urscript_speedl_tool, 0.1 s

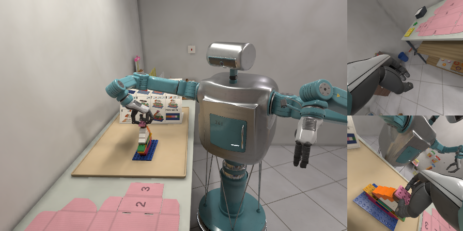R -174 456 959, -1 100 4, 100 2 -7, 18, tips 17 22 108, 17 67 109, 6 45 63. L 372 417 566, 0 100 0, 47 0 88, 16, tips 15 -31 124, 21 -62 125, 4 -63 126. Base. Camera 617, -2 40 92, 100 5 0

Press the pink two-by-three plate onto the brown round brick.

speedl(in_tool([0.000, 0.000, 0.000, 0.00, 0.00, 0.00]), a=5) # right
rq_move(196) # right
set_thumb([0.000, 0.000, 0.000]) # right
set_index([0.000, 0.000, 0.000]) # right
set_middle([0.000, 0.000, 0.000]) # right
speedl(in_tool([0.000, 0.000, 0.000, 0.00, 0.00, 0.00]), a=5) # left
rq_move(212) # left
set_thumb([0.000, 0.000, 0.000]) # left
set_index([0.000, 0.000, 0.000]) # left
set_middle([0.000, 0.000, 0.000]) # left
set_base([0.000, 0.000, 0.00])
